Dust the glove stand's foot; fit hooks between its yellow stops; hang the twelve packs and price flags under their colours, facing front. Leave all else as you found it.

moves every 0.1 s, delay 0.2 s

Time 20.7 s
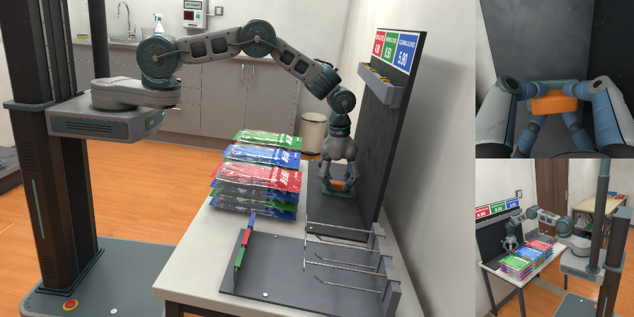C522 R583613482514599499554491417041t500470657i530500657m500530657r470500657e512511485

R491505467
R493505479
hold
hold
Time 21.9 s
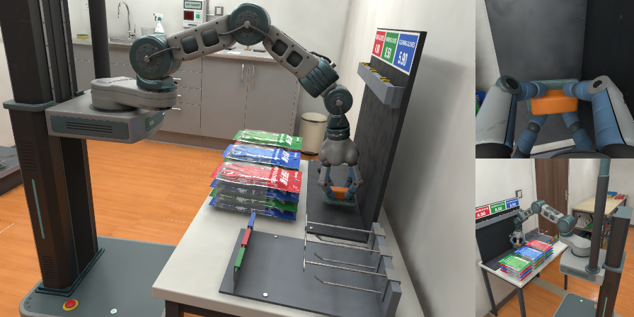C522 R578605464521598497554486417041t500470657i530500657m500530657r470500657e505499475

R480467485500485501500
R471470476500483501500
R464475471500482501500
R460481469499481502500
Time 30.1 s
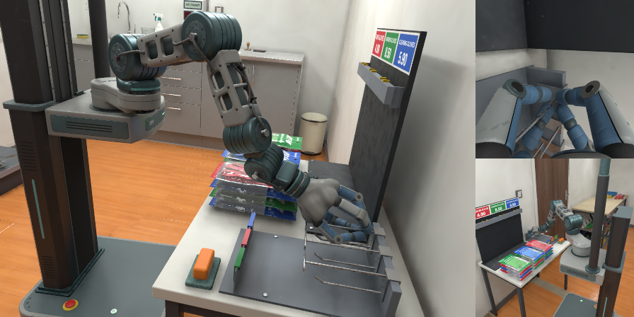C522 R575603408586547482519437424016t500481655i515500654m500516654r485500654e487510434

Rt500503501r502500501
Rt500504500m500496500r505500500
Rt500505500i495500500m500495500r505500500
Rt500505500i495500500m500495500r505500500
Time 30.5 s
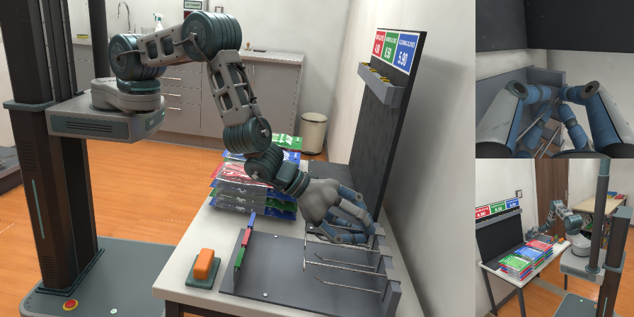C522 R575603408586547482519437424020t500480657i519500658m500519658r482500657e487510434

Rt500505500i495500500m500495500r505500500
Rt500505500i495500500m500495500r505500500
Rt500505500i495500500m500495500r505500500
Rt500505500i494500500m500495500r505500500
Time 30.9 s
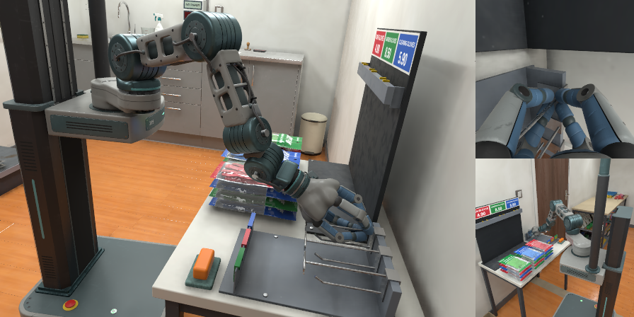C522 R575603408586547482519437424008t500486658i513500658m500514658r487500658e487510434

Rt500500499i494500499m500494499r501500499
Rt500501499i497500499m500495499r503500499
Rt500507496i491500494m500491495r511500494
Rt500512494i485500490m500486491r518500490
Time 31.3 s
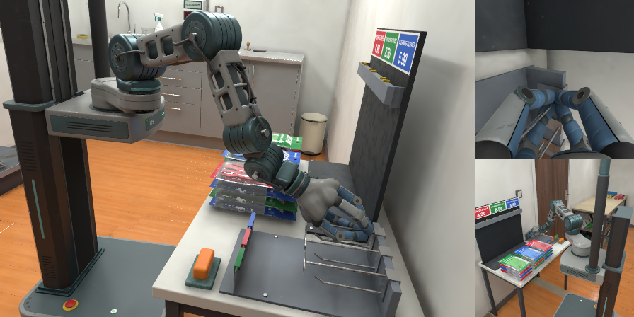C522 R575602408586547482519437424004t500487658i510500659m500510658r488500659e487510434

Rt500512494i484500491m500486491r518500490
Ri486500492
hold
R499499500
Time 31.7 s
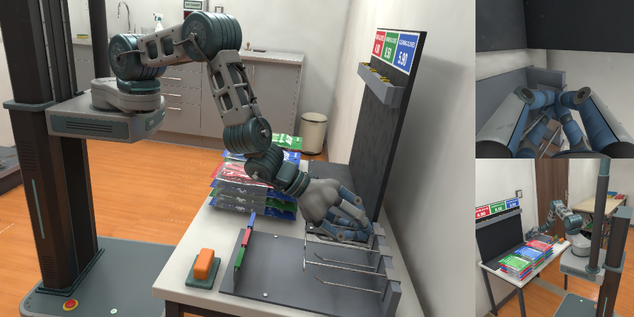C522 R575603408586547482519437424000t500490657i509500657m500509657r490500658e487510434

R499497500
R499495500i485499491r519499489
R499492500t500513493i483499490m499484490r521499487
R500490500t500514492i481499488m499483489r523499486
R499488501i480499488m499482489r524499485
R499486501t500512493i484499490m499485491r521499487
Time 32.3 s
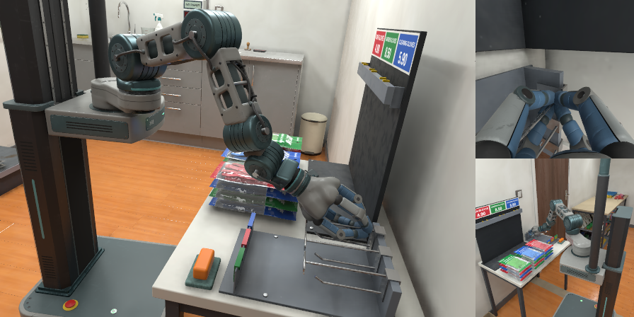C522 R575600408586547482519437424000t500490657i509500657m500509657r490500658e486508435

R499483500t500514492i482499489m499484490r523499485
R499481501i481499489m499483490r524499485
R499476504t500513493i485499491m499486492r521499487
R498471510t500511495i488499493m499489494r518499490
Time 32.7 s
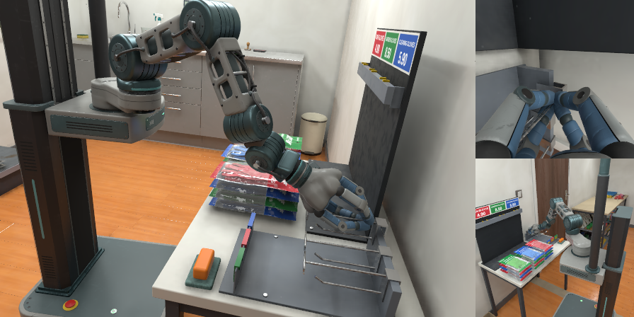C522 R575594408586547482519437424000t500490657i508500657m500508656r490500658e485502436

R495468521t500512494i486498492m499487493r520498488
R493467532t500513493i483498490m499485491r523498486
R493468541t500515491i481498488m498483489r525498484
R493469546i482498489m498483490r525498484
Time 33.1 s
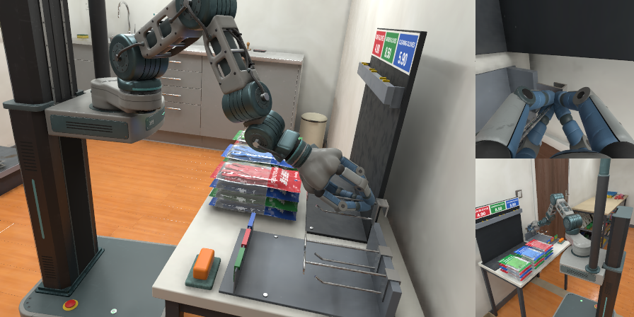C522 R573583414586547482519437424000t500490658i508500657m500508657r489500658e482490443

R494471548i482498489m498483490r524498485
R496472548i482498489m498483490r524498485
R498473549i482498489m498483490r524498484
R499474550t499514492i482498489m498483490r524498484
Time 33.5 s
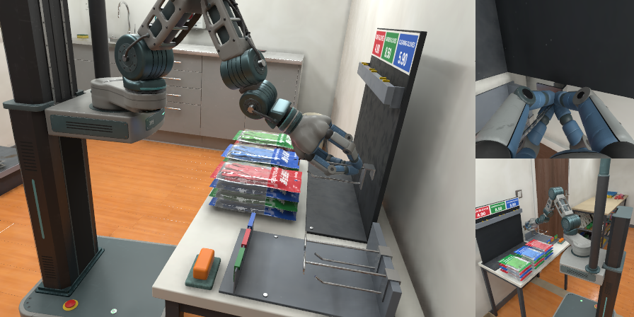C522 R569570433586547482519437424000t500490657i508500657m500508657r489500658e478476459

R501474550t499514492i482498489m498483490r524498484
R503474551t499514492i482498489m498483490r524498484
R504474551t499514492i482498489m498484490r524498484
R506475550i482497489m498484490r525498484
